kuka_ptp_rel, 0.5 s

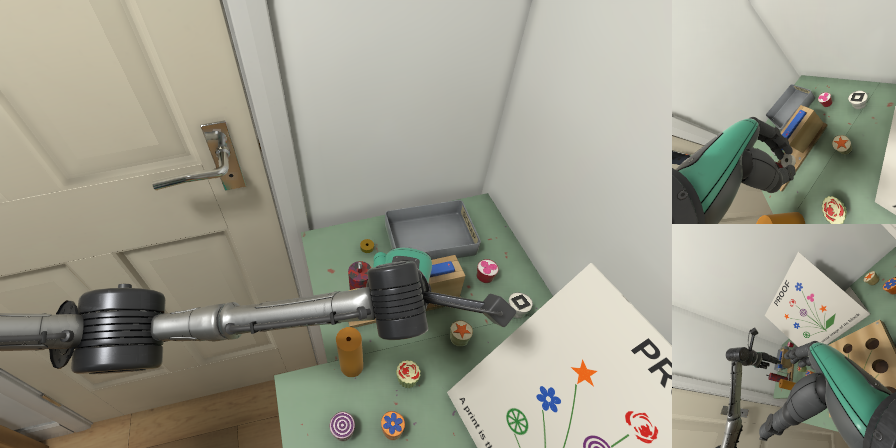R joints 2 22 -8 113 92 -50 42, 440 -46 241, -13 99 10, 95 15 -26, 96, tips 15 -12 123, 21 106 124, 4 106 125, -13 107 122, -28 104 102. L joints 44 12 -21 72 -16 -100 73, 605 294 126, 1 4 -100, -39 -92 -4, 14, tips 15 -33 124, 23 -62 125, 6 -63 125, -10 -43 56, -22 -42 51. Torso joints 318. Base. Camera 473 -11 691, 7 65 -76, 98 -19 -7

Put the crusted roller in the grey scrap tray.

L: PTP_REL {A1 5.27, A2 -7.41, A3 -2.04, A4 -23.80, A5 -2.09, A6 14.23, A7 7.87}
L: GRIP(0.5)
